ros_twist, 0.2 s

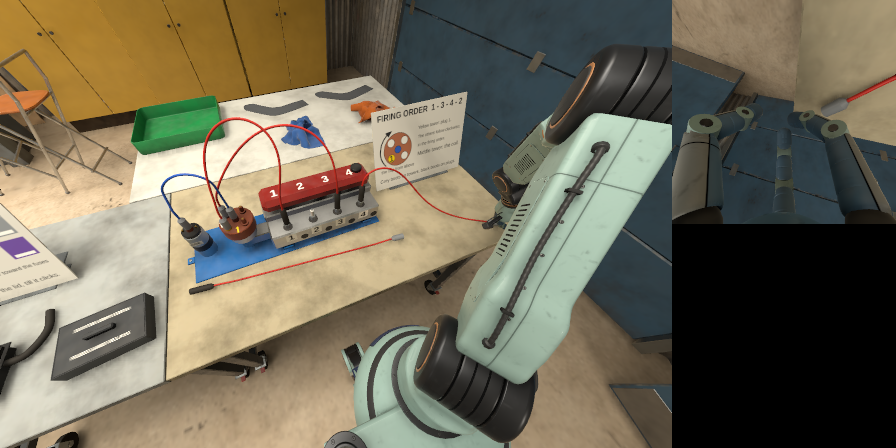R 226 -502 87, -22 -46 -86, 90 -44 0, 26, tips 0 -36 146, 12 6 147, -11 7 147. Base. Head -20 55. Camera 38 185 697, 54 -20 -82, -34 -94 0

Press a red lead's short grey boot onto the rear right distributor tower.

twist: {linear: {x: 0.000, y: 0.000, z: 0.000}, angular: {x: 0.00, y: 0.00, z: 0.00}}
gripper: {position: 0.026}
thumb: {thumb_x: 0.000, thumb_y: 0.000, thumb_z: 0.000}
index: {index_x: 0.000, index_y: 0.000, index_z: 0.000}
middle: {middle_x: 0.000, middle_y: 0.000, middle_z: 0.000}
cmd_vel: {linear: {x: 0.220, y: -0.116}, angular: {z: 0.01}}
head: {pan: 0.00, tilt: 0.00}
